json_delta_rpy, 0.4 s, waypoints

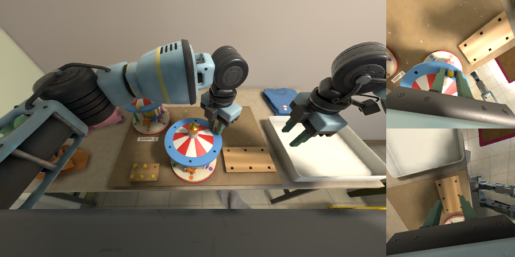R 403 -299 213, 0 0 -100, -100 -1 0, 43. L 452 -76 190, 0 0 -100, -76 -65 1, 26. Base. Head 0 51. Camera 176 0 535, 62 0 -78, 0 -100 0

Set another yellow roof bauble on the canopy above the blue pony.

{"right": {"position": {"x": -0.1, "y": 0.2, "z": 0.4}}, "left": {"position": {"x": -14.1, "y": 6.0, "z": 32.3}, "rotation": {"roll": 0.0, "pitch": 0.0, "yaw": 1.5}}}
